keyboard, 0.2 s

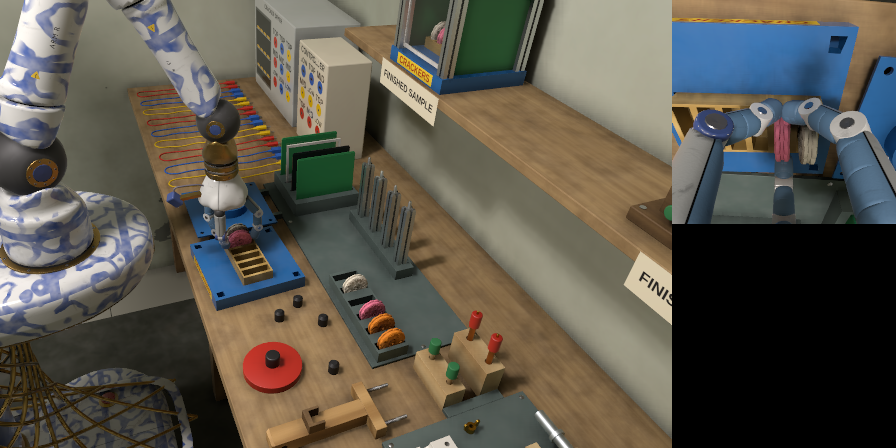R -165 681 867, 1 100 -1, 4 1 100, 32, tips 0 -9 147, 6 3 145, -49 28 148. Base. Camera 737, 4 59 81, 100 -7 0

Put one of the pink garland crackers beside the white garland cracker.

> z5 thumb 0 -3 0 index 6 2 2 middle -8 5 0
